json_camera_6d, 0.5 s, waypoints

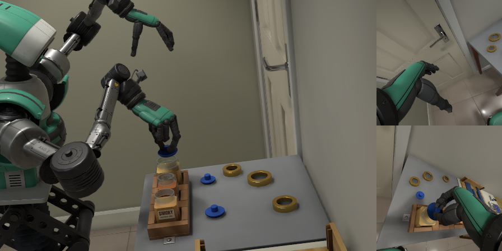R -57 53 1518, 15 92 36, 91 1 -42, 9, tips 15 34 124, 23 58 125, 6 58 126, -10 43 56, -22 42 51. L -113 -235 1782, 14 92 36, -99 16 -3, 96, tips 15 12 123, 21 -106 124, 4 -106 125, -13 -107 122, -28 -104 102. Base. Camera 1623, -14 -92 -36
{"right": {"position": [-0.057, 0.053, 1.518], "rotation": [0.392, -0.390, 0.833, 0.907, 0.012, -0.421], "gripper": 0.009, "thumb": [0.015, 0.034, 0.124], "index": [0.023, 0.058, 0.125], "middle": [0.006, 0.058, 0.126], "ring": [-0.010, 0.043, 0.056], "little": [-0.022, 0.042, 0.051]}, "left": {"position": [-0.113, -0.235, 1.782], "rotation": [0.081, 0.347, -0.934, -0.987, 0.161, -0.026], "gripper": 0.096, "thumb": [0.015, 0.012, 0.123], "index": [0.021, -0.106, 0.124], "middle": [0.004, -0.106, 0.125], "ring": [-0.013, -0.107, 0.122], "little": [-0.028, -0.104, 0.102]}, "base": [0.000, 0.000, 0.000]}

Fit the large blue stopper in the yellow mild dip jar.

{"right": {"position": [-0.062, 0.058, 1.519], "rotation": [0.393, -0.386, 0.835, 0.908, 0.023, -0.417], "gripper": 0.000, "thumb": [0.016, 0.042, 0.122], "index": [0.023, 0.054, 0.124], "middle": [0.006, 0.054, 0.124], "ring": [-0.010, 0.043, 0.056], "little": [-0.022, 0.042, 0.051]}, "left": {"position": [-0.112, -0.234, 1.782], "rotation": [0.082, 0.348, -0.934, -0.987, 0.161, -0.026], "gripper": 0.096, "thumb": [0.015, 0.012, 0.123], "index": [0.021, -0.106, 0.124], "middle": [0.004, -0.106, 0.125], "ring": [-0.013, -0.107, 0.122], "little": [-0.028, -0.104, 0.102]}, "base": [0.000, 0.000, 0.000]}
